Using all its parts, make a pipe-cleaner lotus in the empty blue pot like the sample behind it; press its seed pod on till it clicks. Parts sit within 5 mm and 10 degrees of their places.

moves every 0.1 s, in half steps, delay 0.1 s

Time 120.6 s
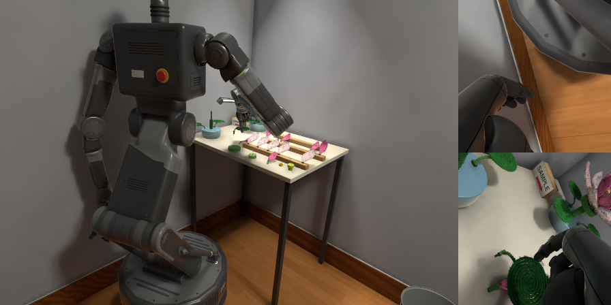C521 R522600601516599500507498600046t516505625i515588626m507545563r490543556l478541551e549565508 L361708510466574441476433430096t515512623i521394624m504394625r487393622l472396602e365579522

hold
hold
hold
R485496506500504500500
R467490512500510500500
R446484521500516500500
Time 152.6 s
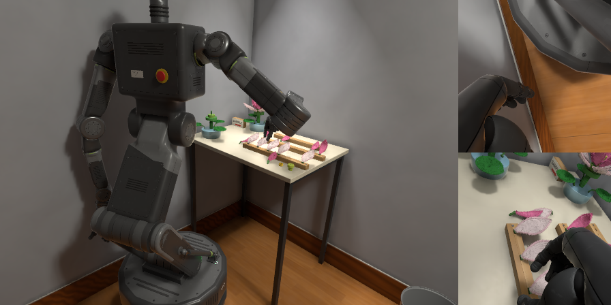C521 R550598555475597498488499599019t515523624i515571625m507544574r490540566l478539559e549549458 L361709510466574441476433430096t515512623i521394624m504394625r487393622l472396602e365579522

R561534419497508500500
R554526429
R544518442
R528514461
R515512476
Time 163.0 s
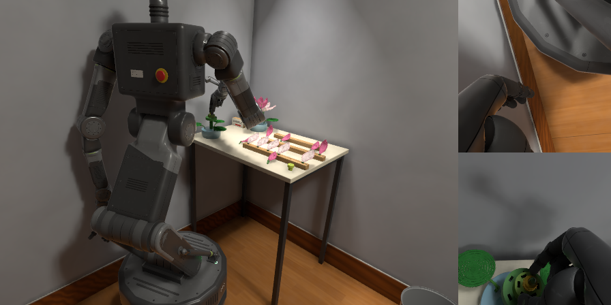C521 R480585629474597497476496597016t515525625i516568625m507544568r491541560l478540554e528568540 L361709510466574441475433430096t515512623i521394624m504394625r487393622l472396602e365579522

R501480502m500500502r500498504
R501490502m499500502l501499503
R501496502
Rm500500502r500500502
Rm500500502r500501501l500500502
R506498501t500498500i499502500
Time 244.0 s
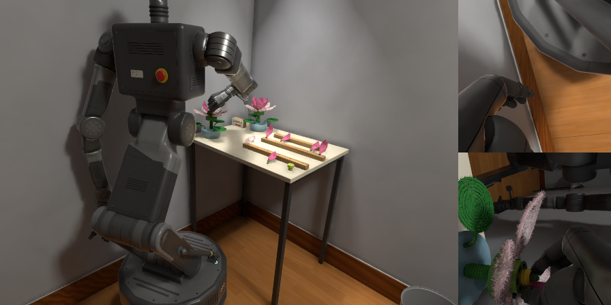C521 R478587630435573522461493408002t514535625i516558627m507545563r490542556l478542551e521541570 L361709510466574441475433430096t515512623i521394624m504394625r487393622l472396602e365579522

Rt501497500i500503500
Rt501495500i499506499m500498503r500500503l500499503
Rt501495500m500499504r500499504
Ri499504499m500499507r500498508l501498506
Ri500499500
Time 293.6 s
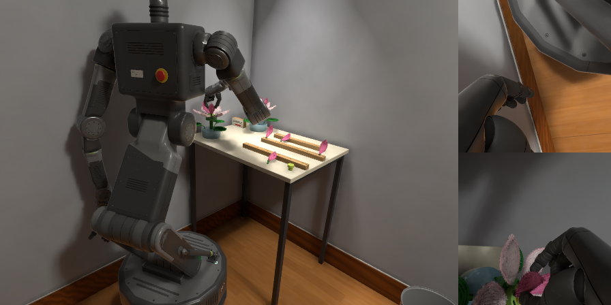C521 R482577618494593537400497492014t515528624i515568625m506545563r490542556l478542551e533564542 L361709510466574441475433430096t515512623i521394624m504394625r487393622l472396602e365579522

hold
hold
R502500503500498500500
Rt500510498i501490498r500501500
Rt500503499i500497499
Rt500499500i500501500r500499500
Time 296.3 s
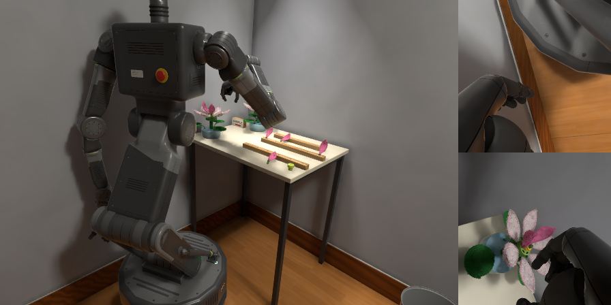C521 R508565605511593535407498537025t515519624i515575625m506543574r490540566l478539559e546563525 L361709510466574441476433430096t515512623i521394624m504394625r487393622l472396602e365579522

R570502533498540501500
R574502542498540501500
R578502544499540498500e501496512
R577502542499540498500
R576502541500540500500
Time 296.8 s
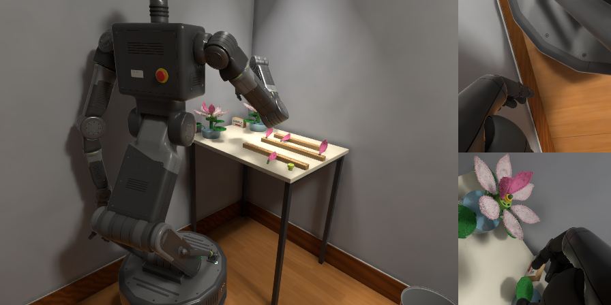C521 R526565613522594527426498567025t515519624i515575625m506543574r490540566l478539559e548562524 L361709510466574441476433430096t515512623i521394624m504394625r487393622l472396602e365579522

R573500537500538500500
R572504536498540501500
R571504531498540501500
R570504530500540500500
R565504526500538500500
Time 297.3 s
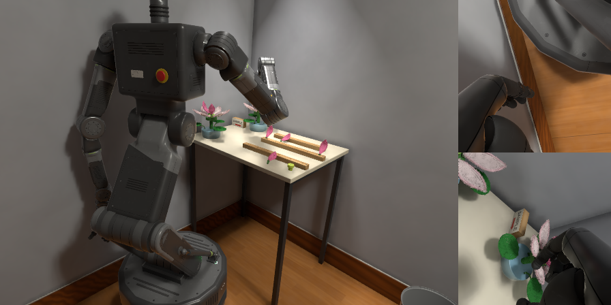C521 R545566621528594518453498588025t515519624i515575625m506543574r490540566l478539559e549560528 L361709510466574441476433430096t515512623i521394624m504394625r487393622l472396602e365579522

R562504523500540500500
R560504517500540500500
R558504514497540500500
R554504509498540501500
R551504504500540500500
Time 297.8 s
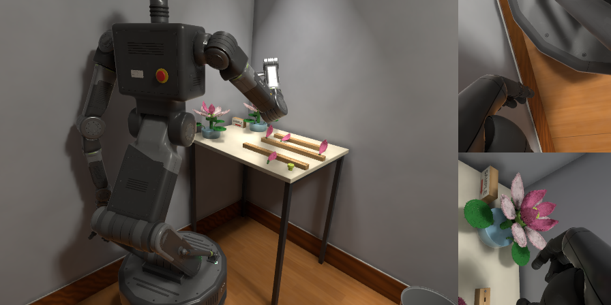C521 R561567625532595506486499599025t515519624i515575625m506543574r490540566l478539559e548559531 L361709510466574441476433430096t515512623i521394624m504394625r487393622l472396602e365579522

R547506499500538500500
R546506495500540500500
R542506489500540500500
R538506484500540500500
R536506478498540501500
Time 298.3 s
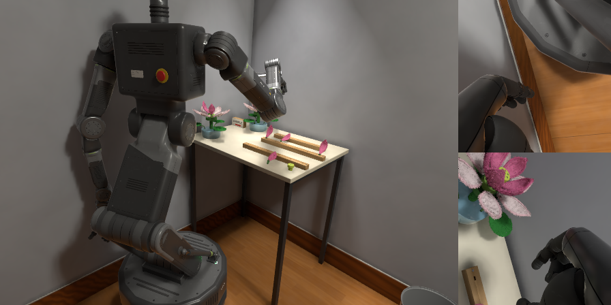C521 R572569623531595495520498598025t515519624i515575625m506543574r490540566l478539559e547558533 L361709510466574441476433430096t515512623i521394624m504394625r487393622l472396602e365579522

R532506473498538501500
R529506468500538500500
R525506464500538500500
R522506456501540502500
R521506452501540502500
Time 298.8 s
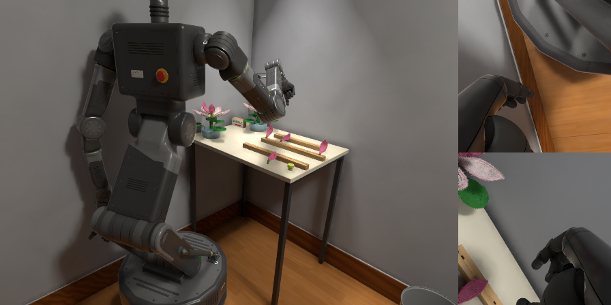C521 R580570614526595486552498585025t515519624i515575625m506543574r490540566l478539559e546560532 L361709510466574441476433430096t515512623i521394624m504394625r487393622l472396602e365579522

R517506447498540501500
R517506442498540501500
R513508438500540500500
R509508433500540500500
R505508431498540501500
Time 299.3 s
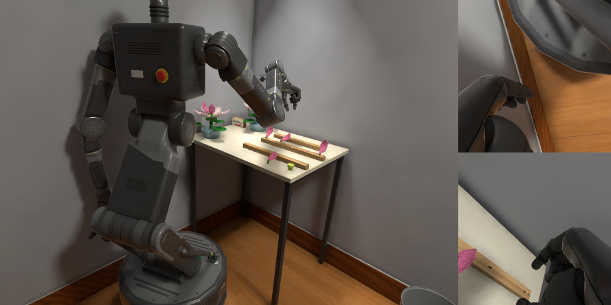C521 R583572599519596479578498562025t515519624i515575625m506543574r490540566l478539559e545563527 L361709510466574441476433430096t515512623i521394624m504394625r487393622l472396602e365579522

R503508428498540501500
R502508426500538500500
R500508430500536500500
R499506456498524501500
R499502486498510501500
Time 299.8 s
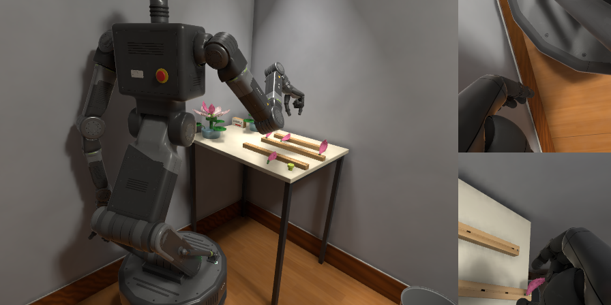C521 R583574580511596475594498533025t515519624i515575625m506543574r490540566l478539559e543568519 L361709510466574441476433430096t515512623i521394624m504394625r487393622l472396602e365579522

hold
hold
hold
hold
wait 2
R505502484500516500500
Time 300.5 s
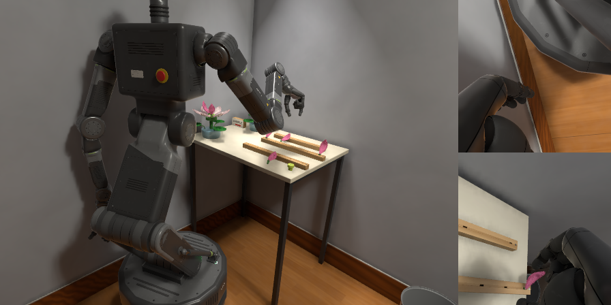C521 R583574580510596474595499532025t515519624i515575625m506543574r490540566l478539559e543568519 L361709510466574441476433430096t515512623i521394624m504394625r487393622l472396602e365579522

R514506465501532502500e469518508
R525510461501540502500e460520520
R534512472501538502500e467512530
R543512480500540500500e487500530
R544512485500540500500e497494530
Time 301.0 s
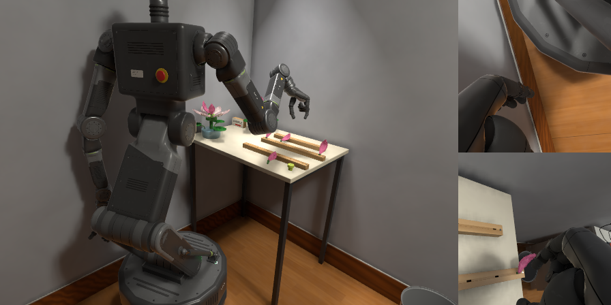C521 R589576572502597474600500505025t515519624i515575625m506543574r490540566l478539559e538571522 L361709510466574441476433430096t515512623i521394624m504394625r487393622l472396602e365579522

R548512484500540497500e497490532
R548512484502540499500e493490538
R548512484502540499500e493486543
R551514484500540500500e497482545
R552516483500538497500e500476543
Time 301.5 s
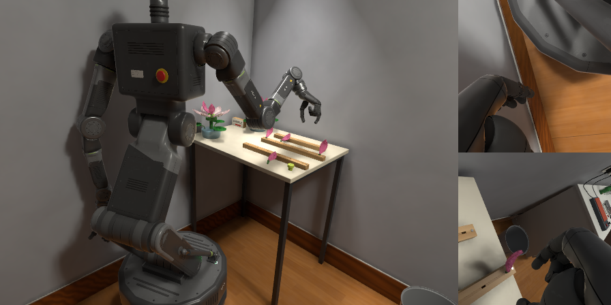C521 R600580568493597476595500470025t515519624i515575625m506543574r490540566l478539559e536568531 L361709510466574441476433430096t515512623i521394624m504394625r487393622l472396602e365579522

R554518482500540497500e507472542
R554518482502538499500e510466543
R556522481502538499500e519462538
R554524482500536497500
R548530484500532497500
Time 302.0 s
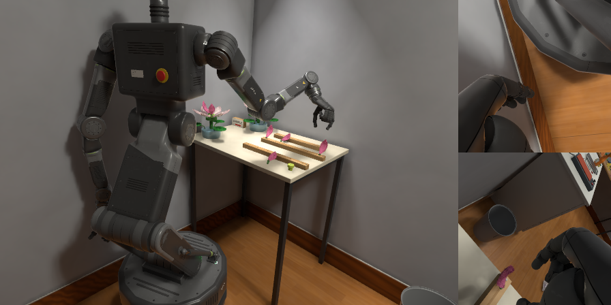C521 R614585563485597481580500440025t515519624i515575625m506543574r490540566l478539559e538560542 L361709510466574441476433430096t515512623i521394624m504394625r487393622l472396602e365579522

R533530488500524497500
R515530494500516500500
R503518498
hold
hold
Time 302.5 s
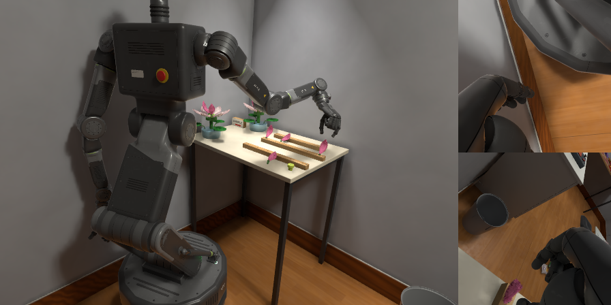C521 R620592560483597484569500428025t515519624i515575625m506543574r490540566l478539559e544554544 L361709510466574441476433430096t515512623i521394624m504394625r487393622l472396602e365579522

hold
R498512501500496497500
R494524499500494497500
R492536496500494500500
R492540496500496500500
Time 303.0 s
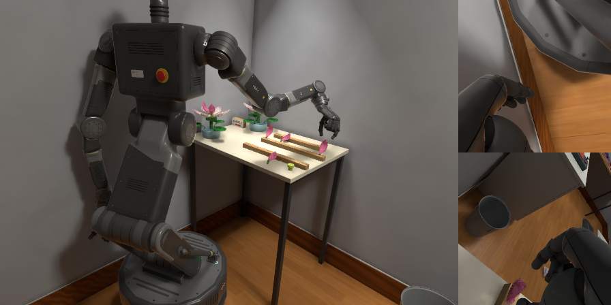C521 R619595560485597484571500430025t515519624i515575625m506543574r490540566l478539559e543556542 L361709510466574441476433430096t515512623i521394624m504394625r487393622l472396602e365579522

R494538495500496500500
R493528498
R497514500
R498506501
hold
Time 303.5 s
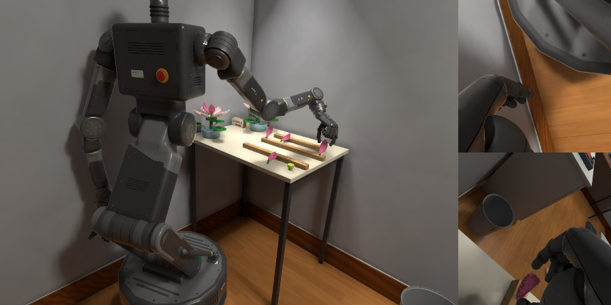C521 R618602558485597483573500431025t515519624i515575625m506543574r490540566l478539559e541560540 L361709510466574441476433430096t515512623i521394624m504394625r487393622l472396602e365579522

hold
R500500500500504500500
R499502498498508501500
hold
hold
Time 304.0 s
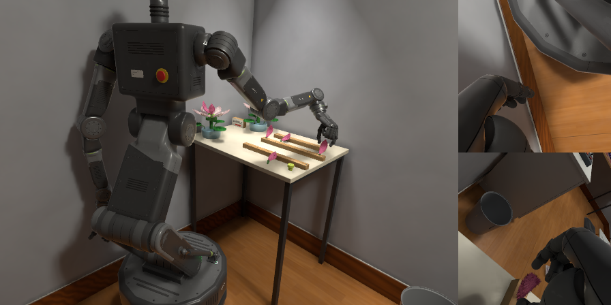C521 R618603558484597484571500429025t515519624i515575625m506543574r490540566l478539559e541559541 L361709510466574441476433430096t515512623i521394624m504394625r487393622l472396602e365579522

hold
Rt500504500i500496500
hold
Ri500496500
Rt500503500i500496500
Ri500496500
Rt500502500i500496500
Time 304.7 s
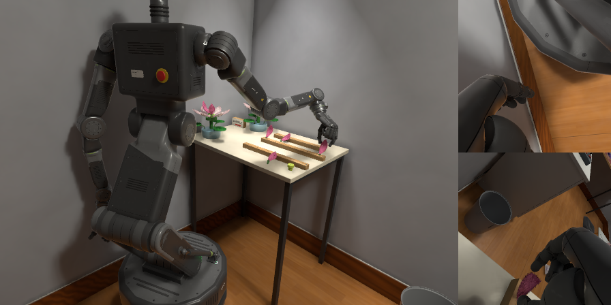C521 R618603558484597483570500429019t515523624i515571625m506543574r490540566l478539559e541559541 L361709510466574441476433430096t515512623i521394624m504394625r487393622l472396602e365579522

Rt500503500i500496500
Ri500496500
R500500503t500498500i500498500
Rt500503500i501495499r500500499
Rt500509498i501491497m500500497r500500497l501500498
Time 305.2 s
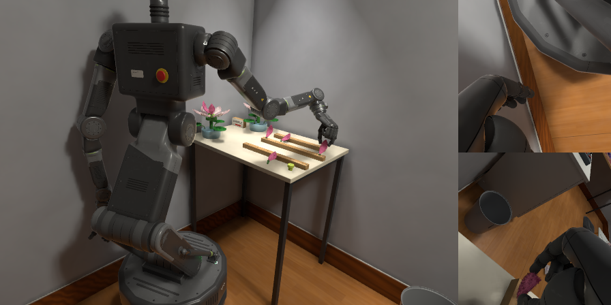C521 R618603558484597483570500429017t515524624i515567626m506543574r490540566l478539559e541559541 L361709510466574441476433430096t515512623i521394624m504394625r487393622l472396602e365579522

Rt501515497i502487496
R500496503m500500497r500500497l501500497
R500492503t501514497m500500497r500500497
R500482503m500500497l501500498
R500470503i501488497m500500497r500500497l500500498
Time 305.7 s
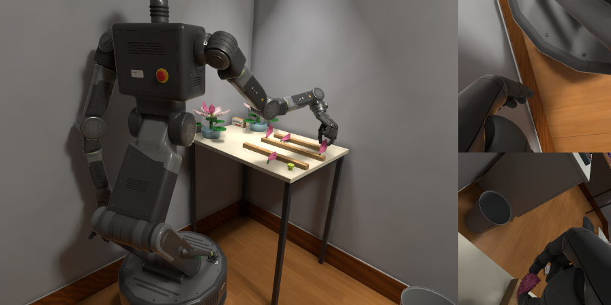C521 R618602558483597484570500429014t515526624i516566625m506543570r490540562l479539556e541559541 L361709510466574441476433430096t515512623i521394624m504394625r487393622l472396602e365579522

R492460506500494500500m500500497l500500498
R481454514500486500500
R461454524500478500500m500500497r500501497l500501498
R440452533500470500500
R424454539500464500500
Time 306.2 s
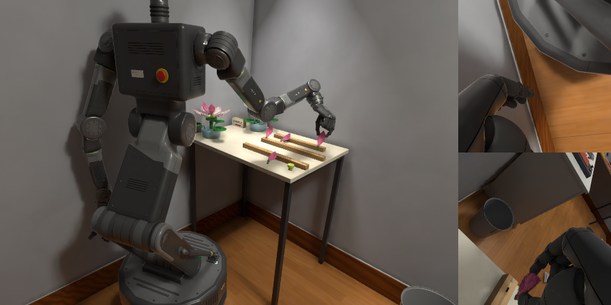C521 R613592561486597482578500437014t515526624i515566625m507543565r490540558l479540553e538561541 L361709510466574441476433430096t515512623i521394624m504394625r487393622l472396602e365579522

R420460540500460500500m500501498r500501499l500501498
R423464541500460500500
R428468537500460500500
R429470536500460500500m500501499r499501499l500501499
R431474535500460503500
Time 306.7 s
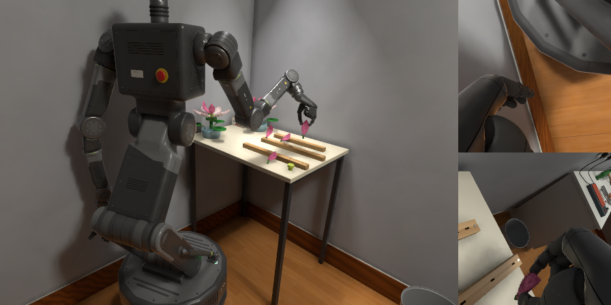C521 R594582570494598479595499468014t515526624i515566625m507544563r490541557l478541551e525570539 L361709510466574441476433430096t515512623i521394624m504394625r487393622l472396602e365579522

R434476535500460503500
R435478534500460500500r500502499
R437478530500462500500
R437478530501460502500e479512488
R440480530501460502500e483510488
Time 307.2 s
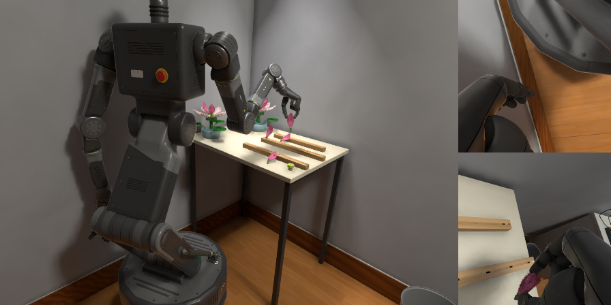C521 R577576578501598478600499502015t515526624i515566625m507545562r490543555l478542550e517575537 L361709510466574441476433430096t515512623i521394624m504394625r487393622l472396602e365579522

R440482530501460502500
R437482530501460502500
R439482529501460502500
R442482529500460500500
R443482528500460500500
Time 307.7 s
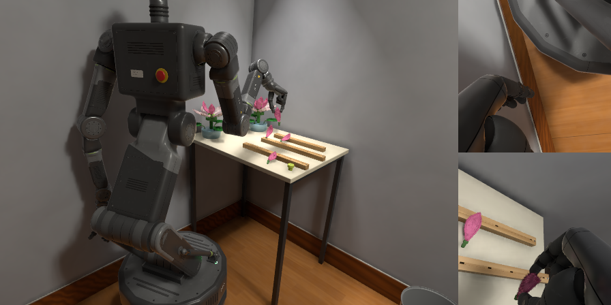C521 R562571585508598481593500536015t515526624i515566625m507545562r490543555l478542550e512577535 L361709510466574441476433430096t515512623i521394624m504394625r487393622l472396602e365579522

R442484529501460502500
R442484526501460502500
R440484527501460502500
R442484529500460503500
R442486529500460503500
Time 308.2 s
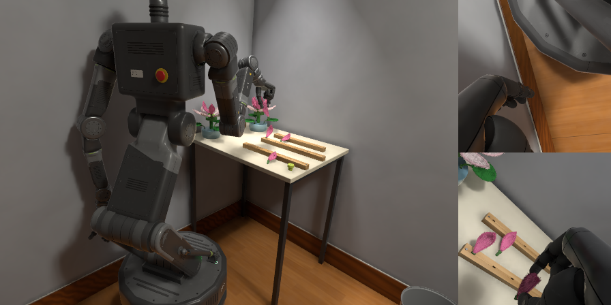C521 R547567592514598485575499567015t515526624i515566625m507545562r490543555l478542550e508578534 L361709510466574441475433430096t515512623i521394624m504394625r487393622l472396602e365579522

R442484529501460502500
R442486526501460502500e495500506
R440486527501460502500e514498505
R442488526500460500500e522496503
R440486527500460500500e515492506
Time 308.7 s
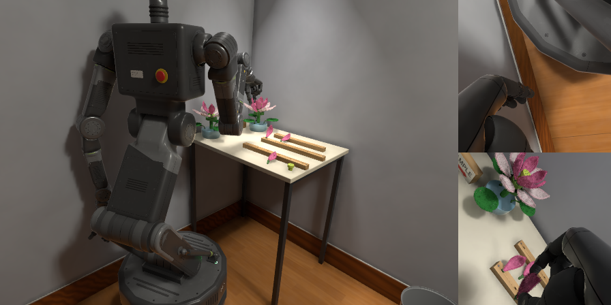C521 R532564599518598491547500588015t515526624i515566625m507545562r490543555l478542550e506578536 L361709510466574441475433430096t515512623i521394624m504394625r487393622l472396602e365579522

R439486529500460503500e522490509
R437486530500460503500e534486509
R439490529500460503500e544484509
R437490530500460503500e542482513
R434492529500460503500e542480519
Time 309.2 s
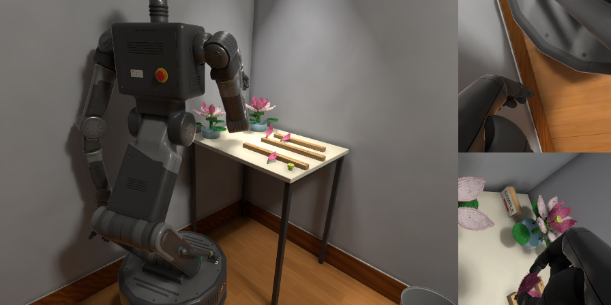C521 R516561606520598497514500599015t515526624i515566625m507545562r490543555l478542550e514574538 L361709510466574441476433430096t515512623i521394624m504394625r487393622l472396602e366579522

R431490532501460502500e541476521
R430492533502460503500e538472524
R425492534501460504500e533466528
R424496535500460503500e534462532
R418498537500460503500e535454536
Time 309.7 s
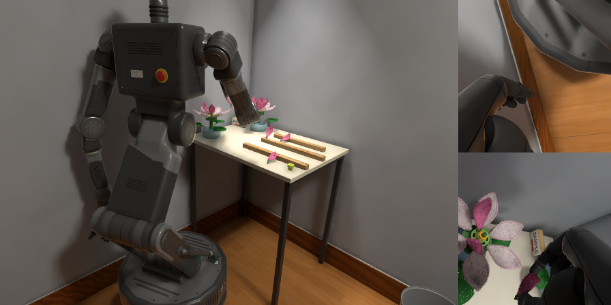C521 R497559614519598504478500598015t515526624i515566625m507545562r490543555l478542550e524568544 L361709510466574441476433430096t515512623i521394624m504394625r487393622l472396602e365579522

R415504537500460503500e532452539
R408510537500460503500e526448541
R414524535500468503500e519454536
R429540526501480504500e503478520
R455548517
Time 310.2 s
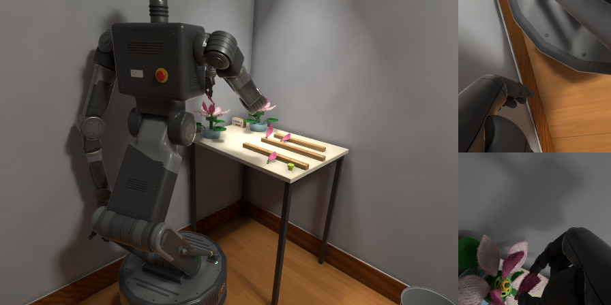C521 R475562623516598509449501586015t515526624i515566625m507545562r490543555l478542550e530555554 L361709510466574441475433430096t515512623i521394624m504394625r487393622l472396602e366579522

R478548507
R492536503501500502500
R501518502
hold
hold
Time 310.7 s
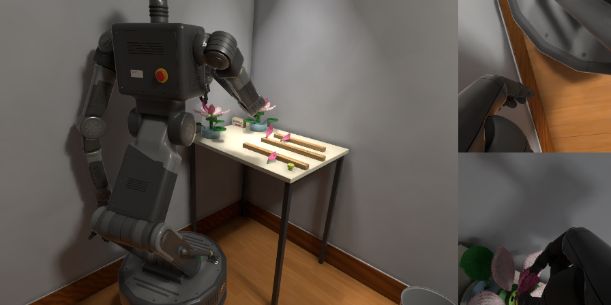C521 R470571624515598509447500585015t515526624i515566625m507545562r490543555l478542550e529558553 L361709510466574441475433430096t515512623i521394624m504394625r487393622l472396602e365579522

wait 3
R504500502
hold
hold
R503500500
hold
hold
R504506499500492500500
R508512497501486502500
R508514497
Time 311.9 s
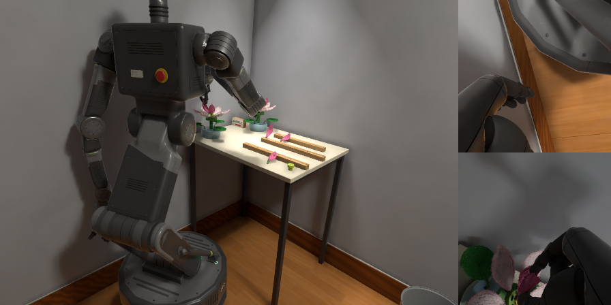C521 R471571624515598510446500584015t515526624i515566625m507545562r490543555l478542550e529558553 L361709510466574441475433430096t515512623i521394624m504394625r487393622l472396602e365579522

R504510499
R503506500
R503504500
R502504503
R501504504
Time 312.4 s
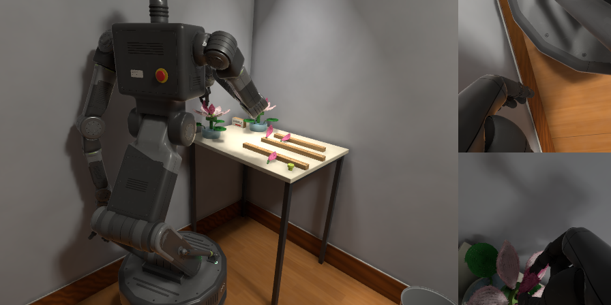C521 R471573623514598511442499582015t515526624i515566625m507545562r490543555l478542550e531559551 L361709510466574441475433430096t515512623i521394624m504394625r487393622l472396602e365579522

hold
R501502502
R503502500
hold
hold
